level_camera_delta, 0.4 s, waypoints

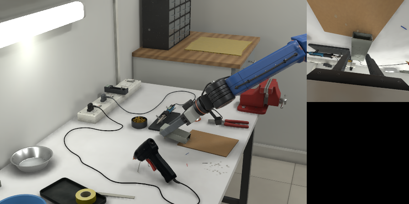R 55 748 1524, -68 67 31, -42 1 -91, 63. Camera 790, 0 38 92, 100 0 0

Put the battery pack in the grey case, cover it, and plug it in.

R496502502513500528500
